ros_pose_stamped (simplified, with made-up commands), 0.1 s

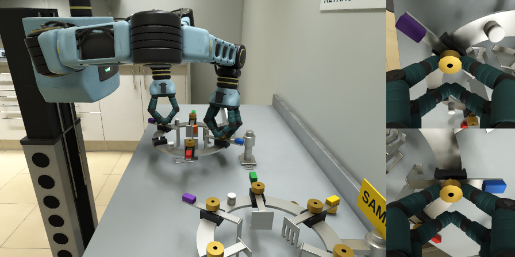R 467 -139 131, -11 -21 -97, 88 -48 0, 18, tips 18 -16 130, 19 18 131, -19 6 126, -19 -4 126. L 290 -31 130, 5 -23 -97, 97 22 0, 18, tips 19 16 130, 19 -18 131, -19 -4 126, -19 5 126. Base. Camera 408 -861 452, -3 92 -39, 100 3 0
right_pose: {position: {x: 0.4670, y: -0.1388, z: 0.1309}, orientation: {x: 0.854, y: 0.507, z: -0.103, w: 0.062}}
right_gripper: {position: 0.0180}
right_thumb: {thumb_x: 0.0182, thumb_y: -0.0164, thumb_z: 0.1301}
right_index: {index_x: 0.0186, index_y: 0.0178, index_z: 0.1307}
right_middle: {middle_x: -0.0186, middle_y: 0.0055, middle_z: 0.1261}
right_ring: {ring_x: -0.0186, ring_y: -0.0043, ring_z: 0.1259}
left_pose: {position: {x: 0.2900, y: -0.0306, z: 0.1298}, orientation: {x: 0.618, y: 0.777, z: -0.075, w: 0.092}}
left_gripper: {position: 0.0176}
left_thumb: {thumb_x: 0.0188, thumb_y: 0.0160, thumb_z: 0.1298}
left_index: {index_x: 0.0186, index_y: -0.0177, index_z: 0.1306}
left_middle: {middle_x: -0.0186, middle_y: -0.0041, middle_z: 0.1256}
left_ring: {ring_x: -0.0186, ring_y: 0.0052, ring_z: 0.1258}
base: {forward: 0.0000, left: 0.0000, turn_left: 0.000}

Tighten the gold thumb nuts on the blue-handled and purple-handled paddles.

right_pose: {position: {x: 0.4592, y: -0.1325, z: 0.1313}, orientation: {x: 0.964, y: 0.239, z: -0.117, w: 0.029}}
right_gripper: {position: 0.0031}
right_thumb: {thumb_x: 0.0184, thumb_y: 0.0096, thumb_z: 0.1161}
right_index: {index_x: 0.0186, index_y: -0.0222, index_z: 0.1047}
right_middle: {middle_x: -0.0186, middle_y: -0.0194, middle_z: 0.1091}
right_ring: {ring_x: -0.0186, ring_y: 0.0206, ring_z: 0.1079}
left_pose: {position: {x: 0.2794, y: -0.0296, z: 0.1304}, orientation: {x: 0.825, y: 0.551, z: -0.103, w: 0.068}}
left_gripper: {position: 0.0026}
left_thumb: {thumb_x: 0.0187, thumb_y: -0.0155, thumb_z: 0.1098}
left_index: {index_x: 0.0186, index_y: 0.0294, index_z: 0.0926}
left_middle: {middle_x: -0.0186, middle_y: 0.0274, middle_z: 0.0988}
left_ring: {ring_x: -0.0186, ring_y: -0.0267, ring_z: 0.0989}
base: {forward: 0.0000, left: -0.0001, turn_left: 0.000}
